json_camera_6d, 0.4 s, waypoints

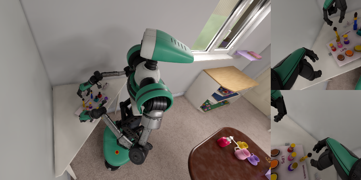R -436 47 1042, -30 70 64, -82 15 -55, 30, tips 15 24 124, 24 69 126, 6 69 126, -10 40 66, -21 39 60. L -357 221 912, -23 67 70, 94 35 -3, 38, tips 15 -21 125, 24 -73 126, 6 -73 126, -10 -40 66, -21 -39 60. Base. Camera 1019, 23 -68 -70
{"right": {"position": [-0.436, 0.047, 1.042], "rotation": [0.480, 0.697, -0.533, -0.823, 0.149, -0.548], "gripper": 0.030, "thumb": [0.015, 0.024, 0.124], "index": [0.024, 0.069, 0.126], "middle": [0.006, 0.069, 0.126], "ring": [-0.010, 0.040, 0.066], "little": [-0.021, 0.039, 0.060]}, "left": {"position": [-0.357, 0.221, 0.912], "rotation": [0.265, -0.652, 0.710, 0.937, 0.348, -0.031], "gripper": 0.038, "thumb": [0.015, -0.021, 0.125], "index": [0.024, -0.073, 0.126], "middle": [0.006, -0.073, 0.126], "ring": [-0.010, -0.040, 0.066], "little": [-0.021, -0.039, 0.060]}, "base": [0.000, 0.000, 0.000]}

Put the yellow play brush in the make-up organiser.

{"right": {"position": [-0.395, 0.011, 1.069], "rotation": [0.479, 0.696, -0.534, -0.848, 0.210, -0.487], "gripper": 0.030, "thumb": [0.015, 0.024, 0.124], "index": [0.024, 0.069, 0.126], "middle": [0.006, 0.070, 0.125], "ring": [-0.010, 0.040, 0.066], "little": [-0.021, 0.039, 0.059]}, "left": {"position": [-0.357, 0.221, 0.912], "rotation": [0.265, -0.652, 0.710, 0.937, 0.348, -0.031], "gripper": 0.038, "thumb": [0.015, -0.020, 0.125], "index": [0.024, -0.073, 0.126], "middle": [0.006, -0.073, 0.126], "ring": [-0.010, -0.040, 0.066], "little": [-0.021, -0.039, 0.059]}, "base": [0.000, 0.000, 0.000]}
